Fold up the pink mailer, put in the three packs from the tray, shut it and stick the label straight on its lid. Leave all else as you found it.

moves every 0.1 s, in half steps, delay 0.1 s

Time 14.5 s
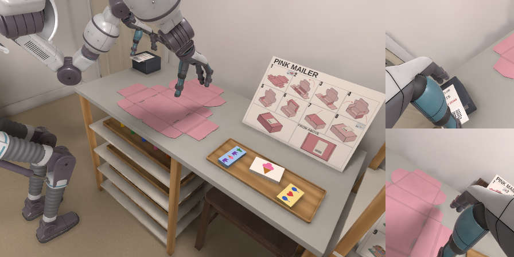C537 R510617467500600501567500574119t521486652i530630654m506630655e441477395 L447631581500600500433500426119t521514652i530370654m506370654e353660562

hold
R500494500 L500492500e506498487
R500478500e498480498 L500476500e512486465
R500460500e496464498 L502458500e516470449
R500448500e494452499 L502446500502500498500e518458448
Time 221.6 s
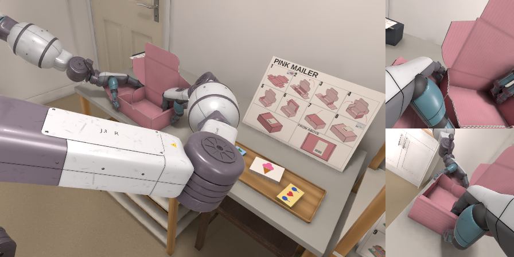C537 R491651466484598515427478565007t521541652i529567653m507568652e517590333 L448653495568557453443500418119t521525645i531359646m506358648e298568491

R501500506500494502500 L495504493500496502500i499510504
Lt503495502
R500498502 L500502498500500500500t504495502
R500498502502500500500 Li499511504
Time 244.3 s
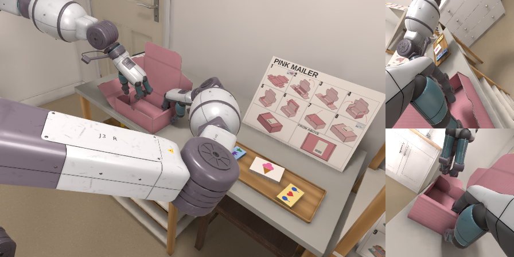C537 R491652467477595519427470561006t520542652i530568653m506569653e515594333 L462633466518596523418502557045t524516651i529451640m508449637e325558496

L504502500t499509496i499503496m500508491
L525510493t499507497i500502496m500507491e526498501
L550520483i500502497m499507491
L567528477i500502496m499506491
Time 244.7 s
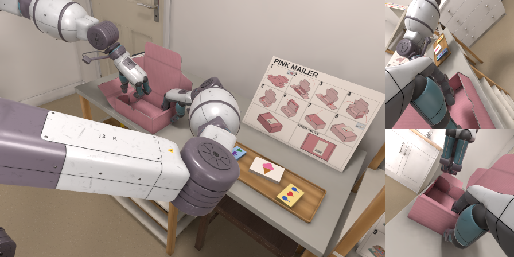C537 R491652467477595519427470561006t520542652i530568653m506569653e515594333 L463633465518596523418502557048t523527647i528457634m508460625e326558496

L571530476m499504493
L565534479i500501497m500501495
L554538482i500501497m500500496e557520490
L534544488i500501497m500500496e537518492
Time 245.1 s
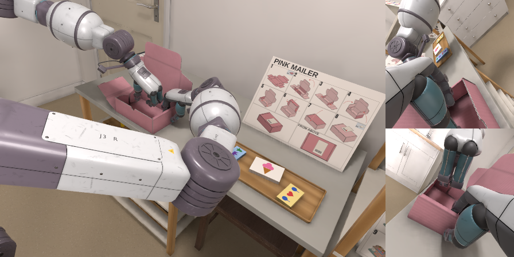C537 R491652467477595519427470561006t520542652i530568653m506569653e515594333 L477639461518596523418502557045t522528646i528459630m507465615e341562494

Rt502506499 L517542494i500501496m500500496
L504536498i500501496m500500496
L500528502i500501496m500499496
L498532502i500499498m500499497
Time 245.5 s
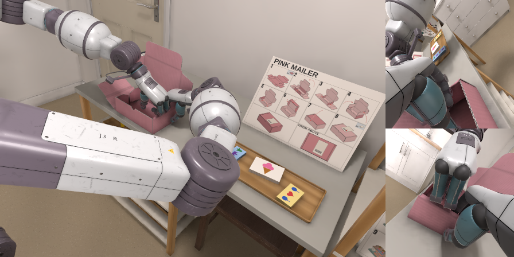C537 R491652467477595519427470561006t520542652i530568653m506569653e515594333 L482647459518596523418502557044t522528646i528462623m507465610e347566493

L500536502500498502500i500498500m500499497
L498536502m500499497
Lm500499496
Lm500499496
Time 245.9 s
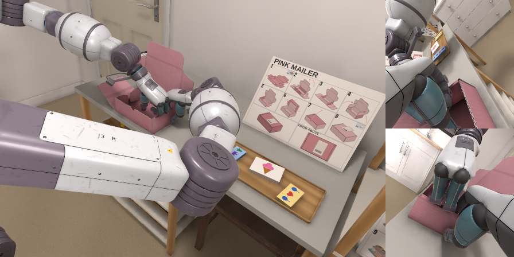C537 R491652467477595520427470561006t520543652i530568654m506570653e515594333 L482648459519596522417503556043t522528646i528466614m507464606e347567492

Lm500499496
Li500497504m500499497
Rt502504499i499495498m500497499 Lm500499497
R500500502t501501500i500498500m500499500 L498532502m500499497
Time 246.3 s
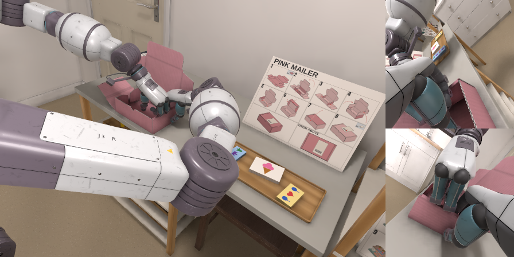C537 R491652467477595519427470561006t520543652i530568654m506570653e515594333 L482648459518596521417503556043t522528646i528466614m507462601e347567492

Rt500499500i500501500m500501500 L496534502m500499497
L496536504m500498497
Rt500499500i500501500 L496536504m500498497
Ri500501500m500501500 L496538504i500497504m500498497
